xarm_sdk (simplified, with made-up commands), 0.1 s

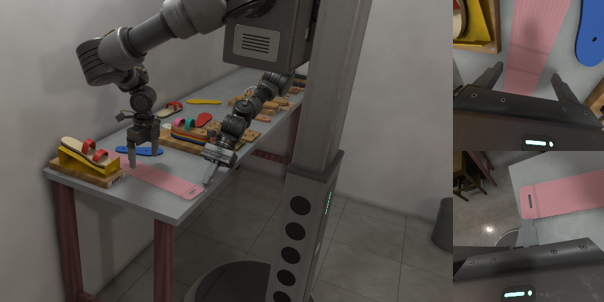R 202 80 18, 4 74 -67, 100 -6 0, 0. L 424 116 47, 0 0 -100, -5 -100 0, 100. Base. Camera -323 1083 690, 38 -81 -44, -89 -45 8
right.set_servo_cartesian([202.5, 80.0, 17.9, 180.0, -48.1, 86.6])
right.set_gripper_position(0)
left.set_servo_cartesian([423.7, 115.7, 46.9, -179.9, 0.0, -3.1])
left.set_gripper_position(769)
base.move(0.0, 0.0, 0.0)

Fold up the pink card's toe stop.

right.set_servo_cartesian([202.5, 79.8, 18.1, 180.0, -48.1, 86.6])
right.set_gripper_position(2)
left.set_servo_cartesian([423.7, 115.7, 34.6, -179.9, 0.0, -3.0])
left.set_gripper_position(460)
